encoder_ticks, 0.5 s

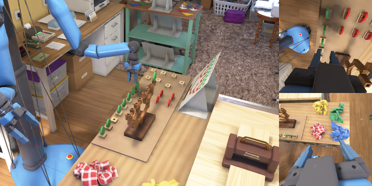R joints 55 0 130 39 -109 -50, 389 -428 344, 61 16 -78, 26 -97 0, 94. L joints 16 15 88 3 -104 75, 513 329 181, 0 -5 -100, 100 0 0, 32. Torso joints 842. Base. Camera 1135 -1088 1204, -30 75 -59, 92 39 3
2674,2045,3529,2489,802,1480,94,2230,2224,3049,2078,865,2899,32,842,0,0,2048

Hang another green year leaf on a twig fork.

2674,2045,3529,2489,802,1480,94,2203,2179,2960,2049,1005,2918,32,842,0,0,2048
